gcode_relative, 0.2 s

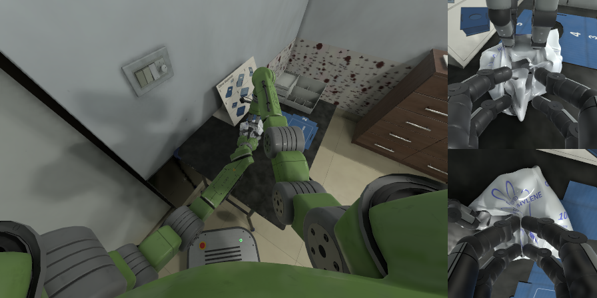R 658 -238 823, 0 0 -100, 89 -46 0, 0, tips 18 -8 149, 18 6 147, -18 7 148, -18 -8 149. L 594 -209 795, 81 -37 -45, -42 -91 0, 23, tips 18 20 146, 18 -19 147, -18 -19 146, -18 20 146. Base. Head -7 56. Camera 104 -10 1425, 55 -7 -83, -12 -99 0

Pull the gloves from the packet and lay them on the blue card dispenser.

T2 G91 G1 X4.0 Y-1.8 Z-2.0 A0.1 B0.2 C0.5 S23.6
